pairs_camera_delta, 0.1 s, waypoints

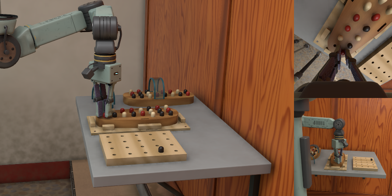R -125 37 1286, -2 96 29, 79 19 -58, 11. Camera 465, 3 -96 -29

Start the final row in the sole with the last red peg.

position x=+0 y=+1 z=+0 grip=+8
